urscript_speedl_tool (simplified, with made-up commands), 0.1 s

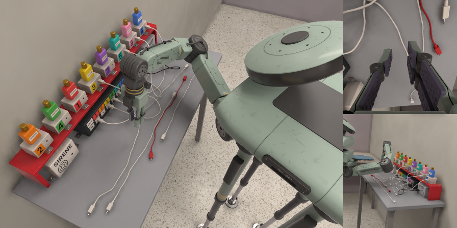R -143 777 558, -9 99 -13, 83 0 -56, 25. Base. Camera 894, 0 80 60, 100 0 0

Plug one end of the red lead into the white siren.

speedl(in_tool([-0.044, 0.100, 0.047, -0.09, 0.00, -0.74]), a=5)
rq_move(202)
set_base([0.000, 0.000, 0.00])
